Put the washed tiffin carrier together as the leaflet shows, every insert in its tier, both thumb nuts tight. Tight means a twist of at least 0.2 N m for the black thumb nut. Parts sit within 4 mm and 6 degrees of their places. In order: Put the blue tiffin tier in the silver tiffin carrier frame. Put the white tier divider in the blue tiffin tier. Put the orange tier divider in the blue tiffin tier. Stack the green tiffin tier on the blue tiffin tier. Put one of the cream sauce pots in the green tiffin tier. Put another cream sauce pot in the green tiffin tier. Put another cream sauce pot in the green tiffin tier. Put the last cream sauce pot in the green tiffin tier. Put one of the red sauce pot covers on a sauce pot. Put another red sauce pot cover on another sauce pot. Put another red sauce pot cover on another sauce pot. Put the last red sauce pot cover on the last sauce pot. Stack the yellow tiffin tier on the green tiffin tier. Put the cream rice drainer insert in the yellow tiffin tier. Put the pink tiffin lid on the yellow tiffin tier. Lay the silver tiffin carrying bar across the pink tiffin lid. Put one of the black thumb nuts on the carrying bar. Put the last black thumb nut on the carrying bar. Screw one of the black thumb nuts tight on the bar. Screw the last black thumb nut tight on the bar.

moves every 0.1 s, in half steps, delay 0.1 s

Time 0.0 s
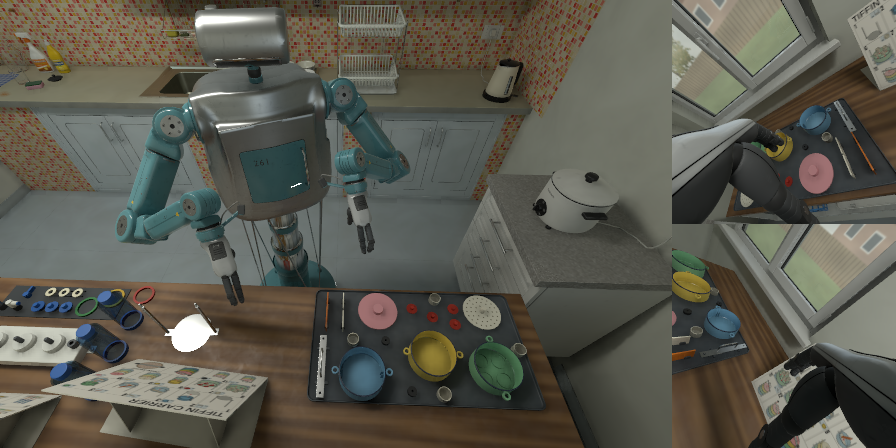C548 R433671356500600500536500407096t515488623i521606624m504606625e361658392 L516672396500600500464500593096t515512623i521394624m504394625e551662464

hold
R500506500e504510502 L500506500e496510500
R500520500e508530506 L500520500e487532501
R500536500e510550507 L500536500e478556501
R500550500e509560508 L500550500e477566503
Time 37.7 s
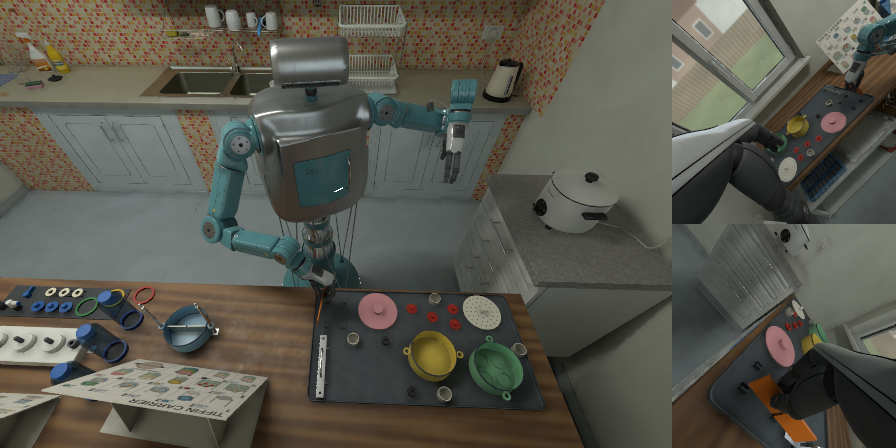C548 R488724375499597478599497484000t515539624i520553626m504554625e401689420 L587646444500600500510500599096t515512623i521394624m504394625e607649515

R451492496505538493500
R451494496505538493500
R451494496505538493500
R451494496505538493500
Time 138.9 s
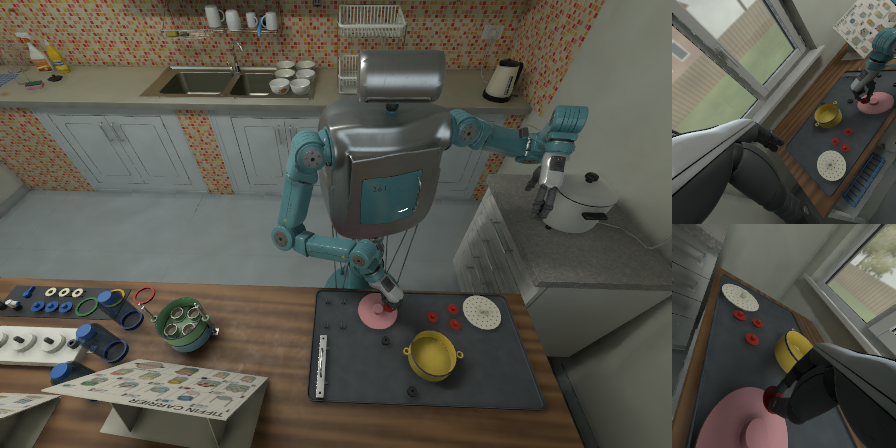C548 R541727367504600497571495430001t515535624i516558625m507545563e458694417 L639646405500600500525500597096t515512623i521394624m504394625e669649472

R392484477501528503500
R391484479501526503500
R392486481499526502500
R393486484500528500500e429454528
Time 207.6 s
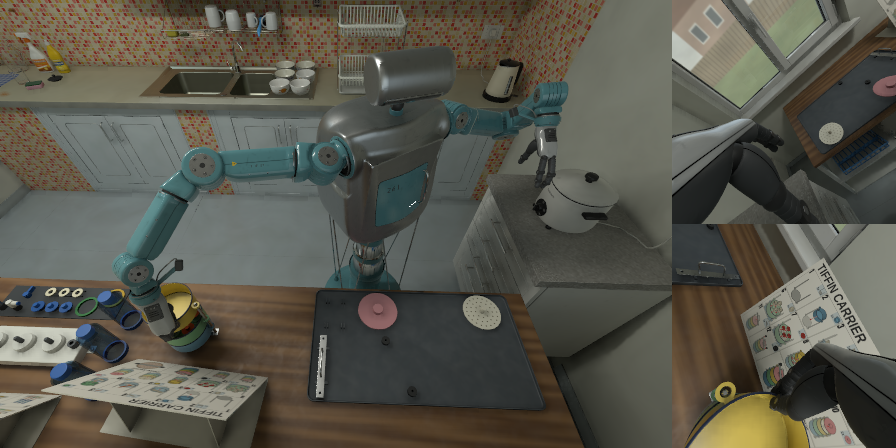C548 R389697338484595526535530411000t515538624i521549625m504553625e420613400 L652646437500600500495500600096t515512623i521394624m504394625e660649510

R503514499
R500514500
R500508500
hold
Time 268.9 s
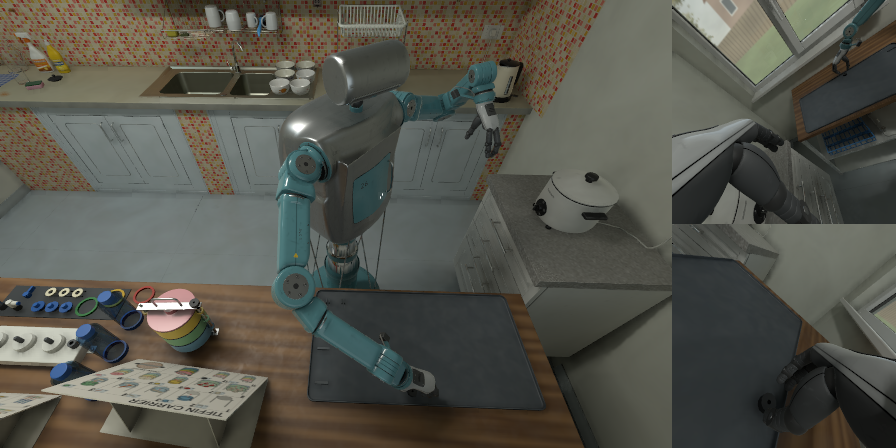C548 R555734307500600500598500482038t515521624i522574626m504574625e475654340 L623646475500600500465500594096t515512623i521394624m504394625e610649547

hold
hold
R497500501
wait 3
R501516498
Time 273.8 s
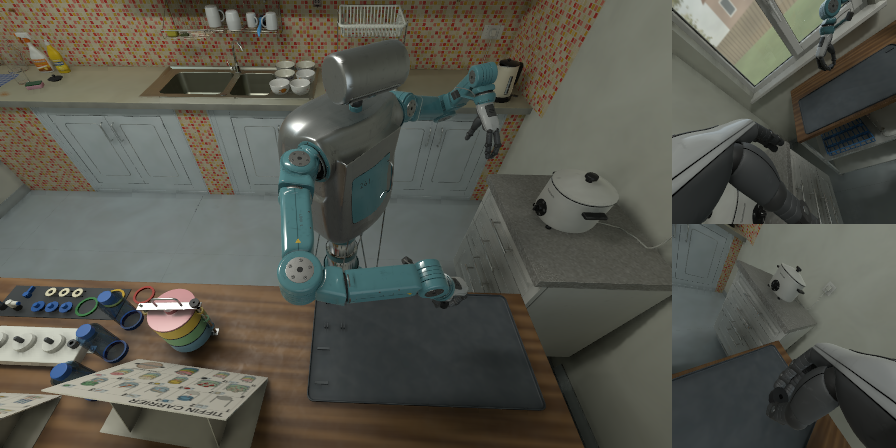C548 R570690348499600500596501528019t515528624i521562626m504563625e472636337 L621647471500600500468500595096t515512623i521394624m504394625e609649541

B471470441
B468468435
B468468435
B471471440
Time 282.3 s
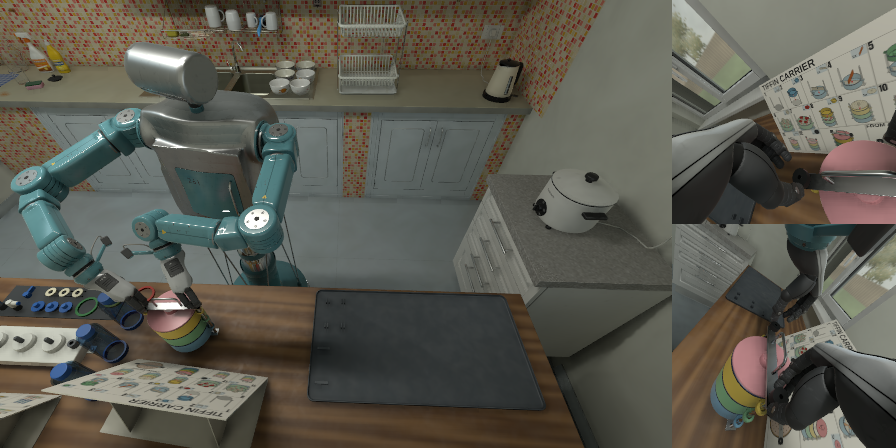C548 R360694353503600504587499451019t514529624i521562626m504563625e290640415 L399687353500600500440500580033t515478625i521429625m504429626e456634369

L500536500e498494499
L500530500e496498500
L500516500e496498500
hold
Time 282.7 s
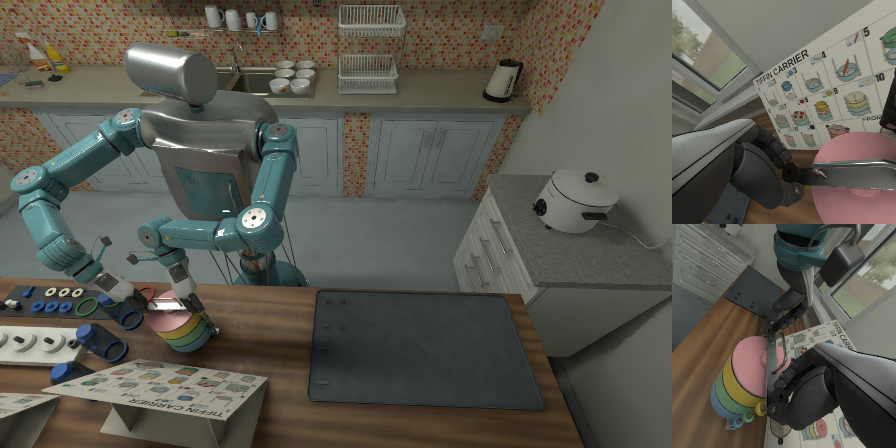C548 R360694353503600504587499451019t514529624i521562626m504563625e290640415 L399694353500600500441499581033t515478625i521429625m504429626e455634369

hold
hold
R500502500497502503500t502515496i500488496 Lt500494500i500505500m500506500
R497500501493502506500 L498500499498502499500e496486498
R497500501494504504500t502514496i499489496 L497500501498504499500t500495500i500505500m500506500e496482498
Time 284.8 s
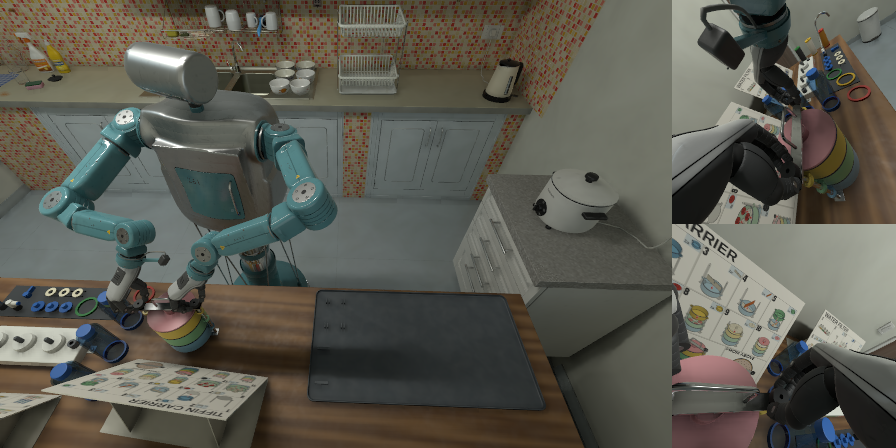C548 R360694352500600500442500418019t514529624i521562626m503563625e308650405 L399694353501600500586499551020t516470624i521435625m504436625e487618373

hold
Rt502510498i500492498m500497499 Lt500491498i500506499m500503499
R499500502501498498500t500502500i500498500m500499500 L497498501502498501500t500498500i500501500m500501500
R499500502501496498500t500499500i500501500m500501500 L497498501502496501500t500501500i500499500m500499500
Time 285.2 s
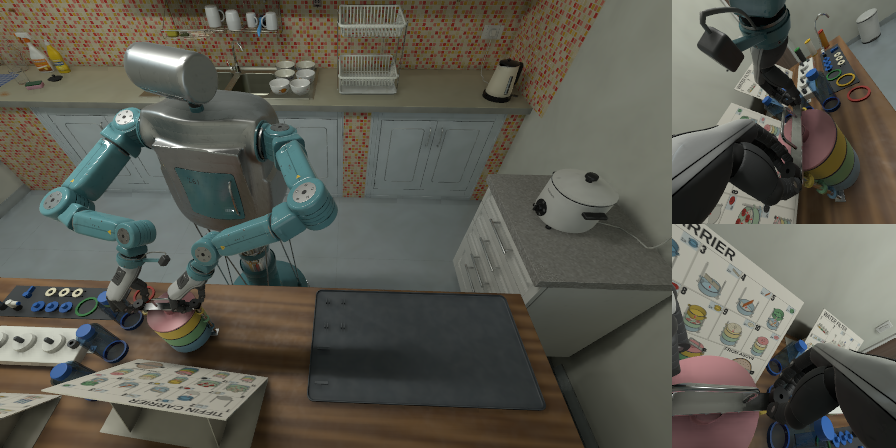C548 R360694352500600500442500418020t514528625i522563626m503563625e308650405 L399694353500600500586500551021t515471624i521435625m504436625e487618374

R499500502501494498500t500499500i499501500m500501500 L497500501502494501500t500501500i500498500m500498500
R499500502500482500500t500498500i500501500m500502500 L499500502500482500500t500501500i500498500m500498500
R500500504500446500500t500497500i500502500m500503500e454482521 L500502504501446498500t501502500i500497500m500497500
R499500506500410500500t500495500i500507499m500506500 L501500503501410498500t501503500m500497500
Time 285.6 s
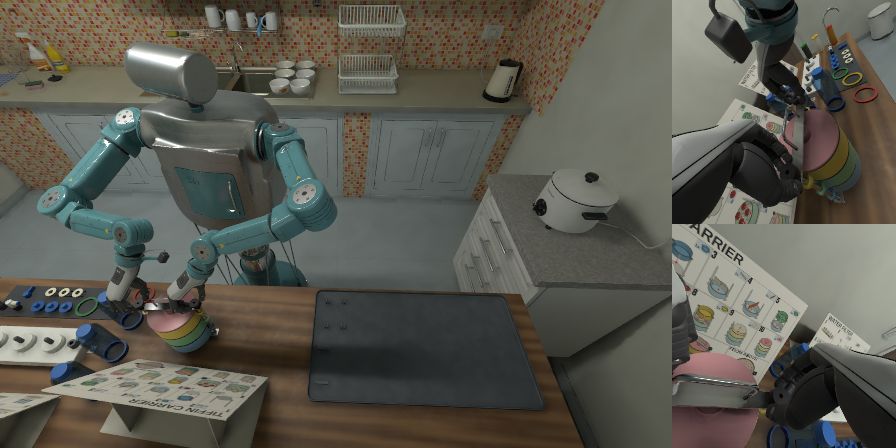C548 R360694352500600500452500412024t514527625i522565626m503565625e307650406 L399694354500600501580500560025t515473624i521433625m504434626e487619373

R498500505501392498500t501497500i499507499 L497498501498392499500
R497500503501390498500i499505499m501503500 L498498499498388499500m500499500
R497498501499396497500i500501500e447466536 L498500499498394499500e410526482
R498498499499402497500i500499500e465458520 L498500499498400499500
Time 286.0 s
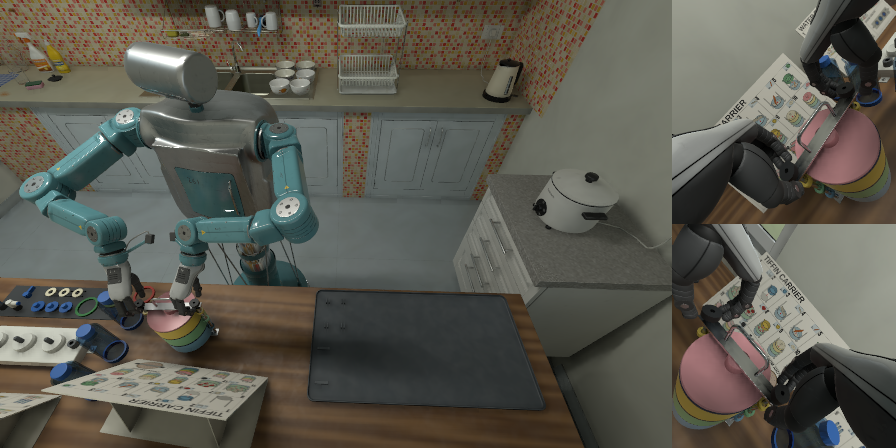C548 R360694354500600501533501406033t515523625i521572625m504571625e290643416 L399694354499600501508499600030t516476624i521431625m504431626e472627369

R499498497499408497500i500498500 L499500497498406499500
R498498495499412497500 L501500498501412498500m500499500e422514499
R498498495498420499500 L501502498501420498500i500499500e428492501
R502498496498450499500 L501500498499450497500t499501500
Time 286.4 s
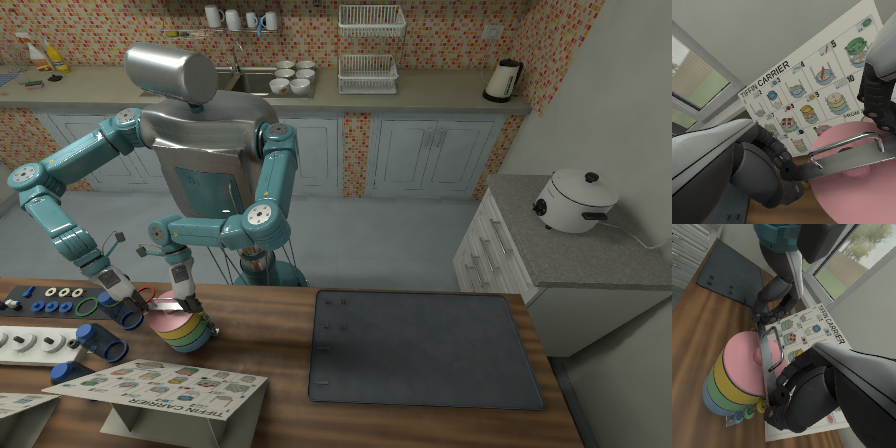C548 R359694353500600501578500438033t515523625i521571625m504571625e288638417 L398694353499600501453499588030t516476624i521431625m504430626e460631369

R502498501500480500500 Le478488501
L502500501500498500500
hold
hold
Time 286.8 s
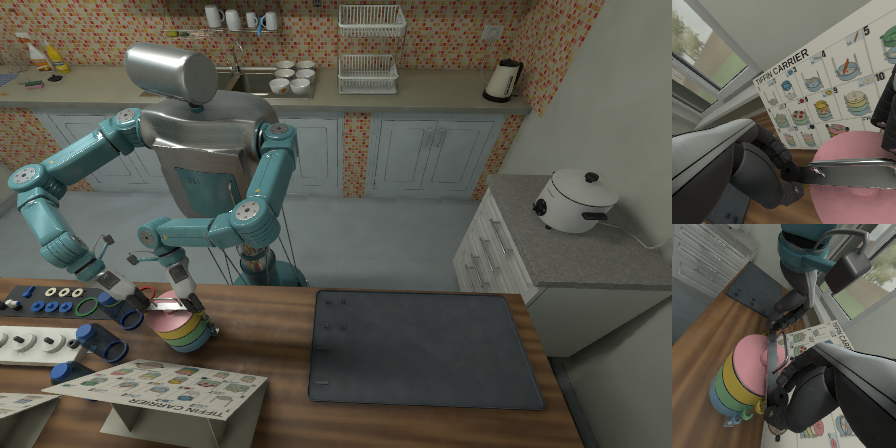C548 R360694353500600501587500451033t515523625i521571625m504571625e289638415 L399694353500600500440500580032t515477624i521430625m504430626e454628369

R501502498500502500500t500506500i500495500m500495500 L501500498t500495500i500505500m500506500
R501500498498502499500 L501500498500502500500
R501500498498504499500t500505500i500495500m500495500 L501500498500504500500t500495500i500505500m500506500
Rt500505500i500495500m500495500 L500500500500504500500t500495500i500505500m500504500
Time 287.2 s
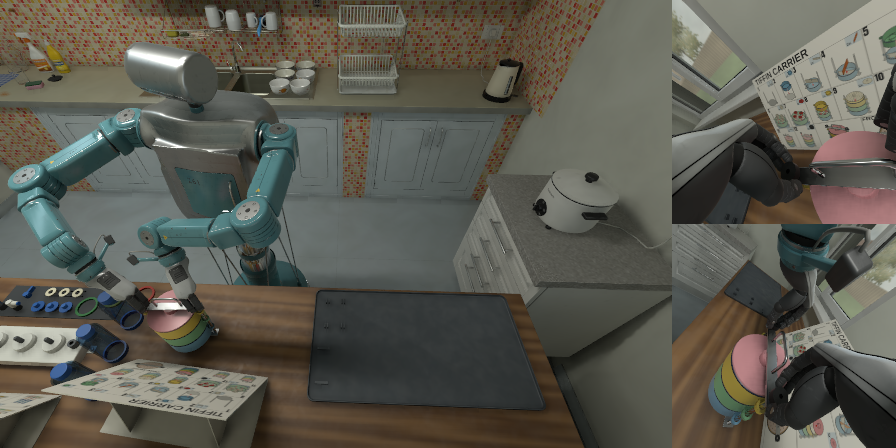C548 R360694353500600500587500450024t515527625i521566625m504566625e289638415 L399694353500600500441500581023t515473624i521434626m504435626e454628369

R500500500500504500500t500504499i500498500m500499500 L500500500500504500500t500497499i500502499m500502499
R500500500500510500500t501510497i500495498m500499499 L500502500500510500500t500492498i500506498m500503498
R499502502502536501500t501515495i500491497m500497498 L499502502500536500500t501486496i499509497m500505497
R499502502502564501500t501515495e492504509 L500500504500564500500t501485496i499510497m500505498
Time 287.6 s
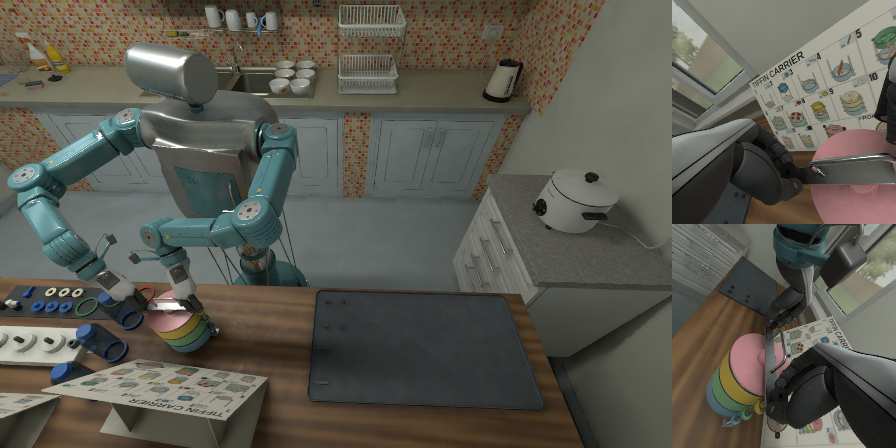C548 R360694353500600500580500439020t515530624i521564625m504565625e288638416 L399694353500600500452500587020t515471624i521435625m504436625e457627369

R501500503500582500500t501515496i499489497m500495499 L500500504500582500500t501485496i499511497m501506498
R503500503500592500500t502514496m500495498 L500500504500592500500t500488496i500510497e577472503
R504500502500598500500m500494498 L503500503500598500500t500486496i500511497
R504500500500606500500 L503500503502604501500e591478516
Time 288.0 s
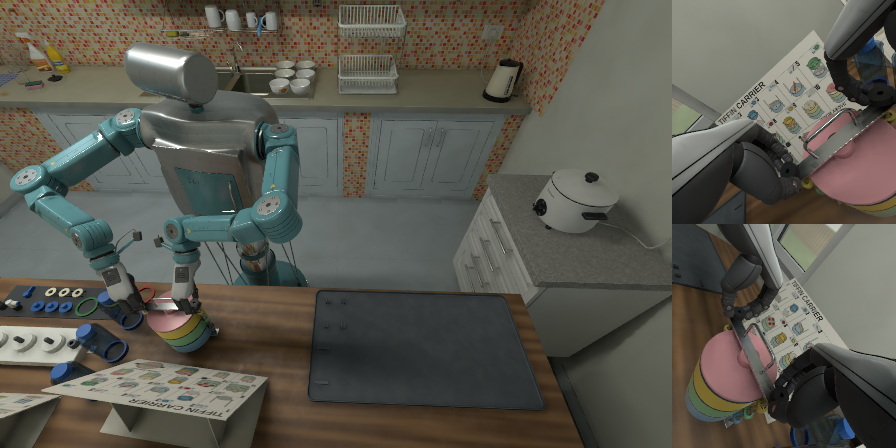C548 R360694353500600501537500407019t514531624i521564625m504565625e289640416 L399694353500600500505500600019t516470624i521435625m504436625e467624369

R503500497500610500500 L503500503502608501500
R503498497500608500500 L504500502502608501500m500507498e567470521
R502498496502602501500 L502500501502602501500
R501498498501572503500 L498498499501570503500
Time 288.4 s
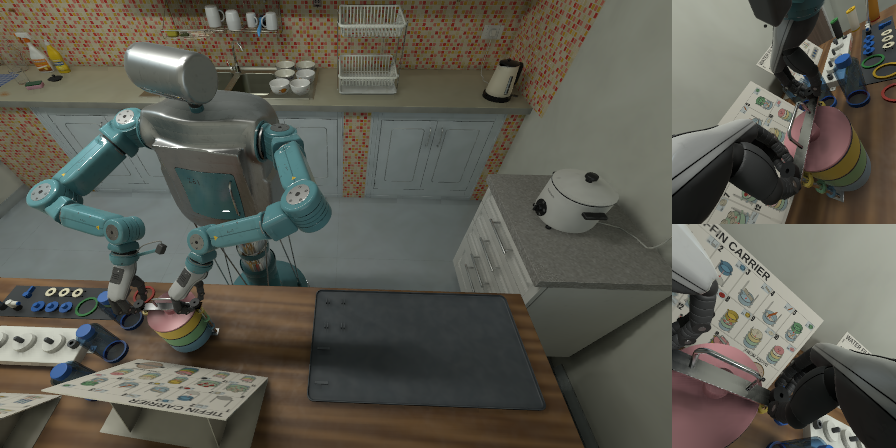C548 R360694352501600500455501411019t514530624i521564625m504564625e304647406 L399694354501600500578499562019t515470624i522435625m504436626e485616373

R500498500501534503500 L499498497501532503500
R499498502 Lt502486496i499509497m500506498
Lt501490497i499506498m500504498
hold
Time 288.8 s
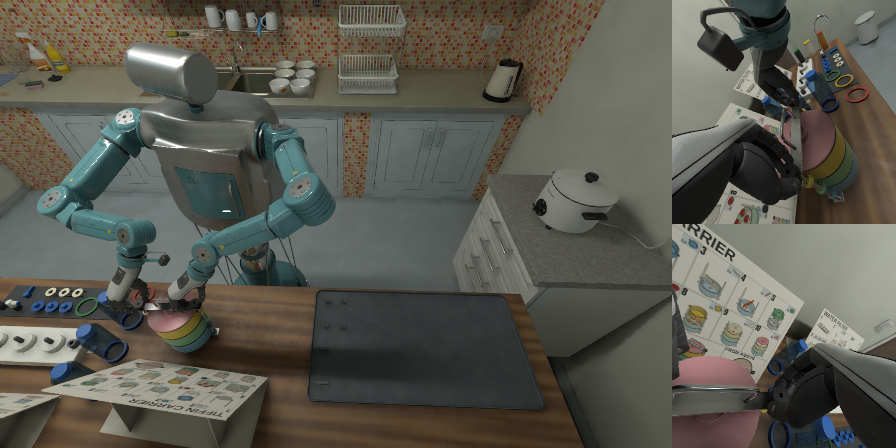C548 R360694352500600500442500419019t515530624i521564625m504564625e308649404 L399694354500600501586500550019t515471624i521436625m504437626e486614373

hold
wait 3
R500498500500498500500t502509498i499493498m501497499 L500498500497498501500t501493498i500504499m500502499
R498498499500496500500t500502500i500498500m500499500 L500498500497494501500t500498500i500501500m500501500
R498498499500494500500t500499500i500501500m500501500 L500498500498494499500t500501500i500499500m500499500
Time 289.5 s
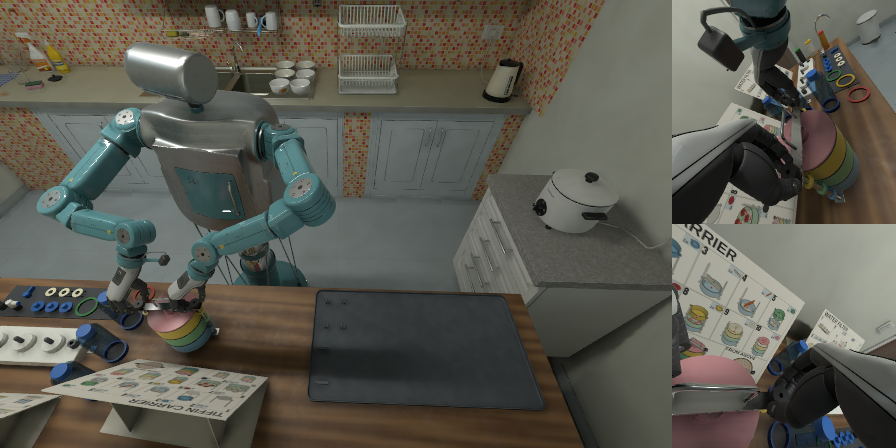C548 R360694352500600500443500418020t515530624i521564625m504564625e308649404 L399694353500600500586500552020t515472624i521436625m504437625e486615373

R498498499500488500500t500499500i500502500m500502500 L500500500500488500500t500501500i500498500m500498500
R499500502500452500500t500499500i500502500m500502500e457482518 L501502503501452498500t500502500i500498500m500498500
R500502504500412500500t500499500i500503500m500503500 L503502503500412500500t500502500i500497500m500497500
R498502505501390498500t500496500i500504500m500504500 L499498502499390502500t500504500i500496500m500496500
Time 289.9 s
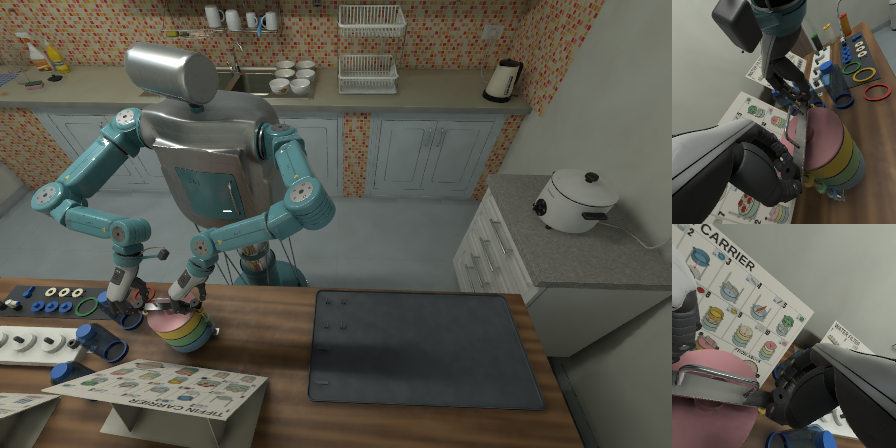C548 R360694352500600500473500404025t515527625i521567626m504567625e300646408 L400694354500600500564500577026t515474624i522432625m504434626e484620372

R496500505501388498500t500495500e427470551 L496498498499386502500t500503500m500497500e420528478
R497500501499394497500t500497500 L496500498500394500500i500499500m500497500
R498500499499400497500e464462523 L498500499501402498500
R498502499501406498500 L500502500501406498500
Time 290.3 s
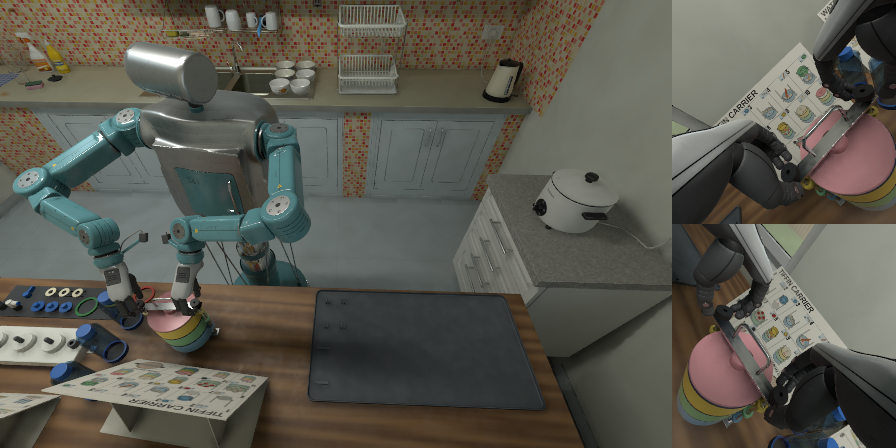C548 R360694353500600501540501408032t515523625i521570626m504570625e290641415 L399693354499600500501500600032t515477624i521430625m503430625e472624369

R499498497498412499500 L501502498501412498500e422520499
R500498496499418497500 L502500496501418498500e434506502
R502498496499446497500 L501500498498446499500
Lm501500500
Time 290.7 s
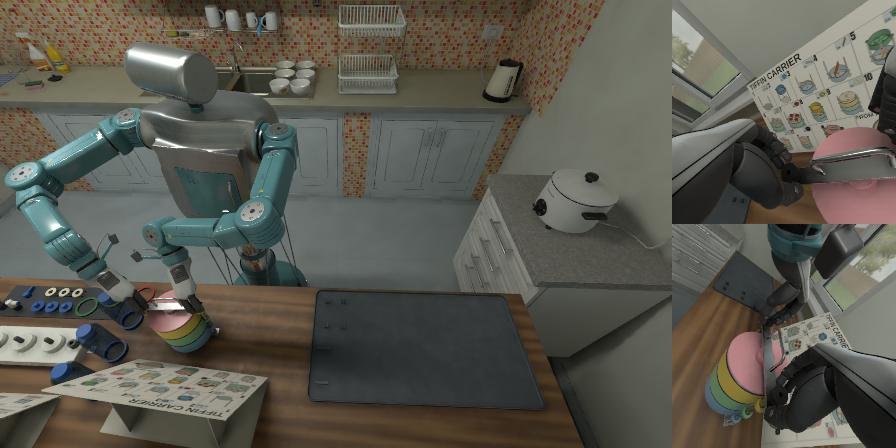C548 R360694352500600500585500447032t515523625i521570626m504570625e289636415 L399693353500600500444499583032t515477624i521430625m503430625e457628369

R502500501500496500500 L500500500500498500500
hold
hold
R499500502499502502500t500506500i500494500m500495500 L500502500t500495500i500505500m500505500
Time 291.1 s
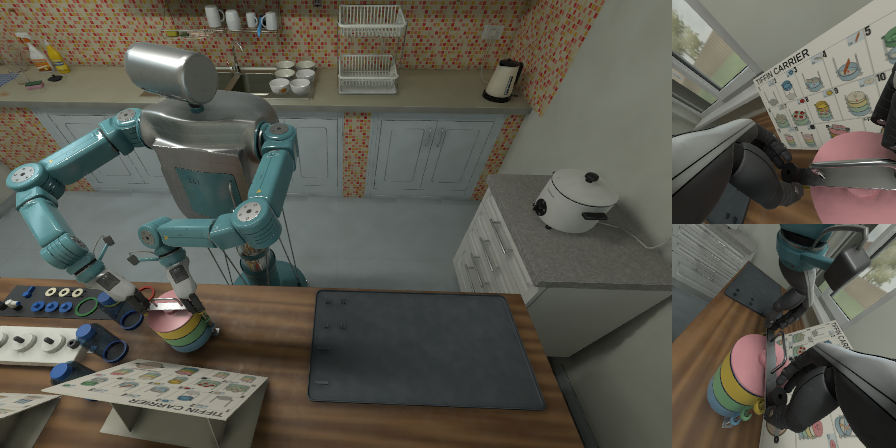C548 R360694352501600500587499451032t515523625i521570626m504570625e290637414 L399693353500600500440500580032t515477624i521430625m504430625e454629369

L502502501501502498500
R499500502499504502500t500506500i500494500m500495500 L502502501501504498500t500495500i500505500m500505500
Rt500501500i500498500m500498500 L500500500500504500500t500495500i500505500m500505500
R500502500502504501500t501506498i500496498 L500500500500504500500t500497499i500502499m500501499
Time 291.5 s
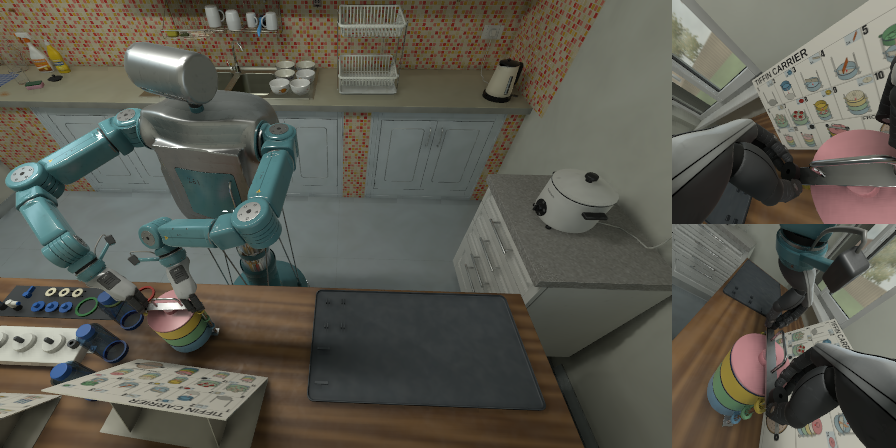C548 R360694353500600500586500449022t515528625i521565626m504565625e289636415 L399694353500600500442500581023t515473625i521435626m504435625e454629369

R500502500502508501500t501511497i500492498m500498499 L500500500500510500500t501493498i499504499m500501499
R499502502500536500500t501514496i499491497m500497498 L499500502500536500500t501489497i499506498m500502499
R498500504500566500500i499491497m500496498e487504514 L500498504500564500500m500502499
R500500504500582500500t502514496i499489497m501495499 L500498504500582500500t500489497i500508498m500504499e564472499
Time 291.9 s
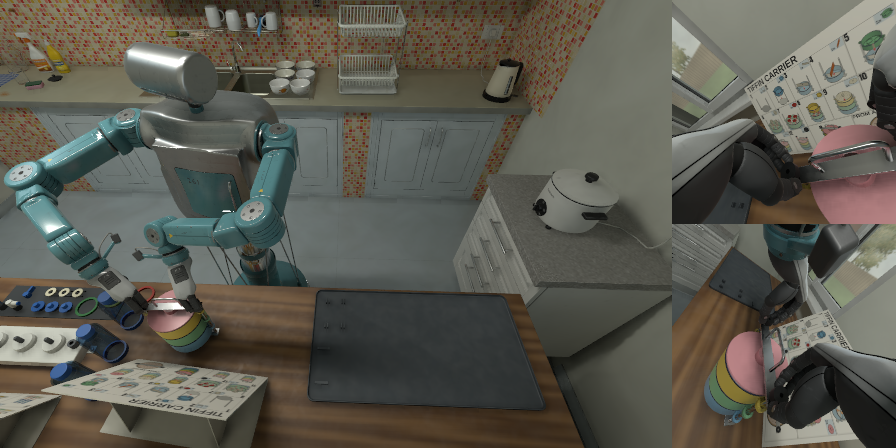C548 R360694353499600500576501435019t514531624i521565625m504565625e289636415 L399694353500600500457500590020t515471624i521435625m504436625e457628369

R501500503500592500500i499488496m501494498 L501498503500592500500t500488497i500509498
R502498501498598499500 L501500503502598501500t500487497i500511497e586474509
R504500500498606499500 L504500502502604501500t500486496i499512496m500505498
R503498499500610500500 L504498502502610501500e587472521
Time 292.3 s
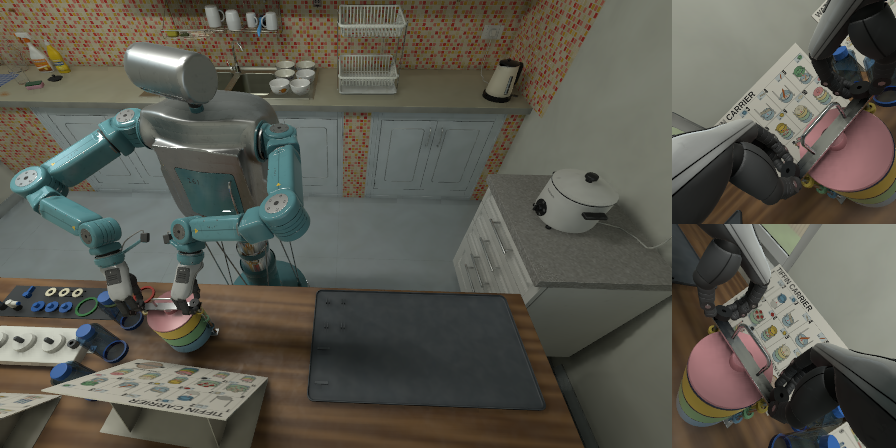C548 R360694353500600500520500402019t514531624i521564625m504565625e290639414 L399694354501600500522500598019t516470624i522435626m504436625e471623369

R501498498500608500500 L502500501502608501500
R499498497500602500500e580520452 L500500500502602501500e541462516
R501498498500572500500 L500498500501572503500
R500498500499534502500 L500496500498532504500
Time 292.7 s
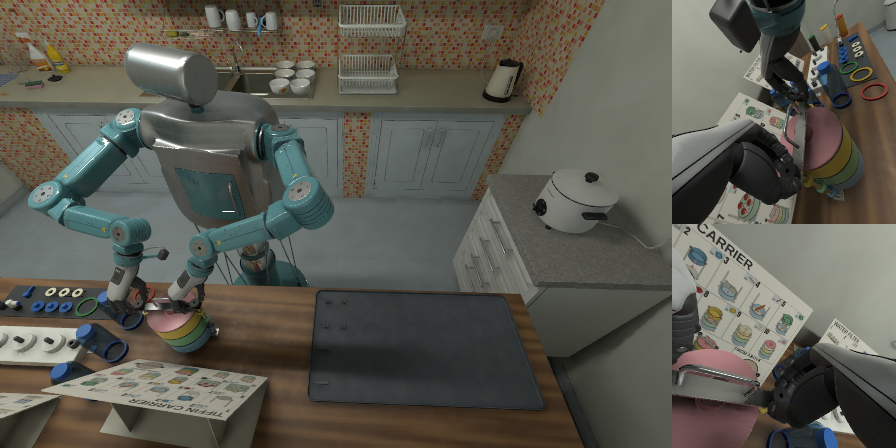C548 R360694352501600500448500414019t514530624i521564625m504565625e304645405 L399694353501600500582499557019t515470624i521435625m504436625e485617373

Rt503514496i499489497
L500498500500500500500
hold
hold
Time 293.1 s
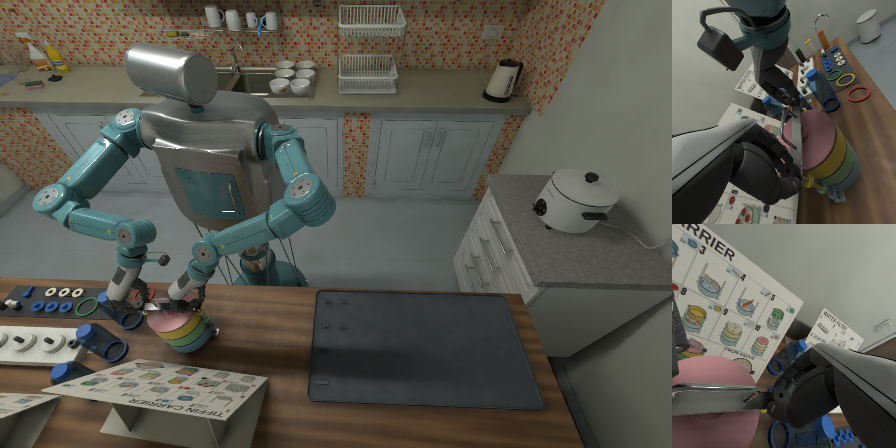C548 R360694352500600500442500419019t515530624i521564625m504564625e308646403 L399694353500600500586500551019t515470624i521435625m504436625e486615373

hold
hold
R502498501 Lt499486496
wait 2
R500496500503498499500t502509498i500492498m500497499 L498498499500498500500t500491497i500507498m500503499
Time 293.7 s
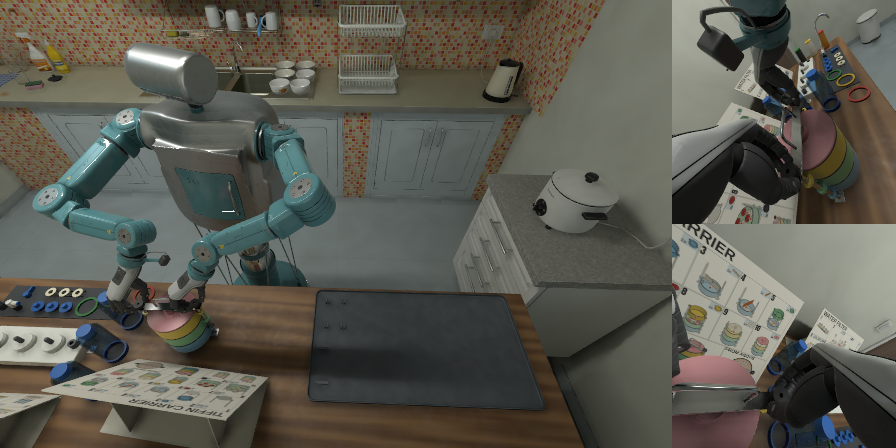C548 R360694352500600500442500419019t515530624i521564625m504564625e308646403 L399694353500600500586500551019t515470624i521436625m504436625e486615373

R500496500503496499500t500502500i500498500m500499500 L498498499502496501500t500498500i500502500m500501500
R498496499500494500500t500499500i500501500m500501500 L498498499502494501500t501500500i500499500m500499500
R500498500500486500500t500499500i500501500m500502500 L499498502500488500500t501500500i500498500m500498500
R501500503500452500500t500499500i500502500m500502500 L500500504501452498500t500501500i500497500m500497500e495540496
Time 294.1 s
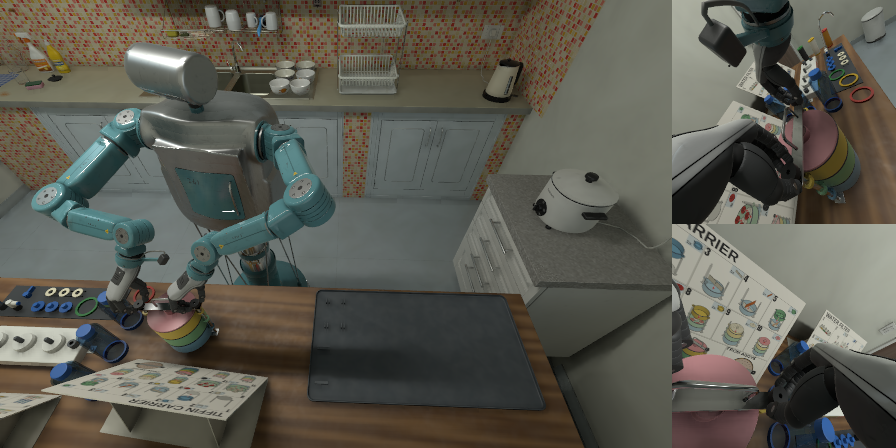C548 R360694352500600501445501417022t515528625i521566626m504566625e307646404 L399694353500600500584500554022t515473625i521435625m504436625e486615373

R500500504500412500500t500498500i500503500m500503500 L501502503501412498500t500502500i500497500m500497500
R498500505498392499500t500495500i500504500m500504500 L500500500498390499500t500504500i500496500m500496500
R496502505498388499500e428472549 L498500499497388501500i500496500m500496500e422528479
R497502501501394498500m500501500 L498500499498394499500i500498500
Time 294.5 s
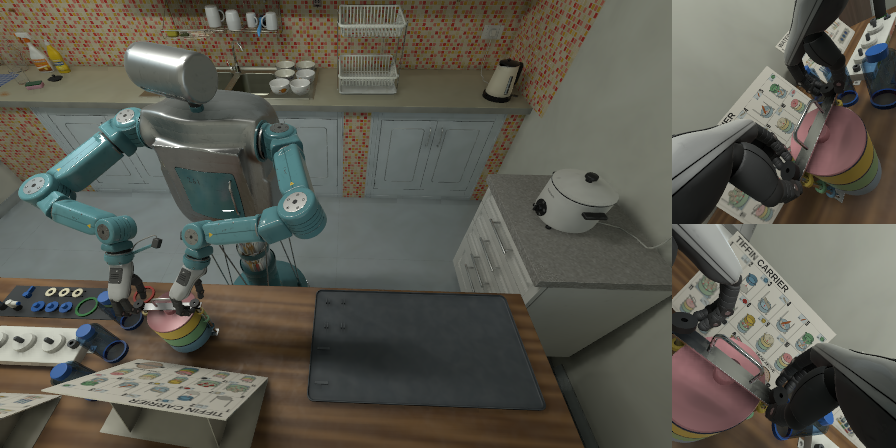C548 R360694353499600500513500401031t515524625i521570626m504570625e293641413 L399694354500600501528499596030t515476625i521430625m504431625e477625370

R498502499501400498500e465462524 L500500500498400499500m500499500e408510486
R498500499501408498500 L500500500501408498500i500501500
R497500497498414499500 L501500498501414498500e422514499
R500500496498420499500 L501502498501420498500e432506501
